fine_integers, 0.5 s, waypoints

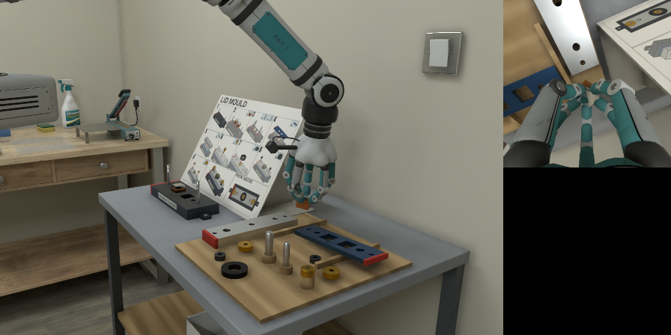R 584 -400 80, 8 15 -99, 98 -21 4, 24, tips 0 -20 146, 20 -6 146, 11 16 146, -13 16 146, -19 -4 145. Base. Camera -347 -787 413, 84 48 -26, 50 -87 1
58397,-40015,8023,-23824,-19309,-2334,2429,0,-1976,14634,2028,-621,14605,1093,1638,14577,-1302,1645,14575,-1912,-441,14538,0,0,0

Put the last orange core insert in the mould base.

54238,-36664,13508,-25425,-17395,-2190,932,0,-990,14139,855,-235,14020,501,676,14034,-437,941,14065,-1119,-635,14225,12,1,2
